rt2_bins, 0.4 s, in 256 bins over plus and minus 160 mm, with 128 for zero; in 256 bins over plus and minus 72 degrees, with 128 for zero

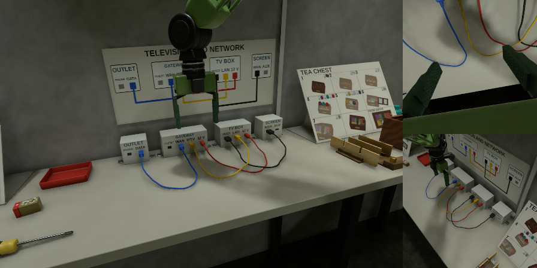R 928 46 163, 0 0 -100, -64 -77 0, 104. Base. Camera 549 554 361, 55 -76 -35, -82 -57 -6

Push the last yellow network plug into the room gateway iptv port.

1 128 128 128 128 128 128 0 128 128 128
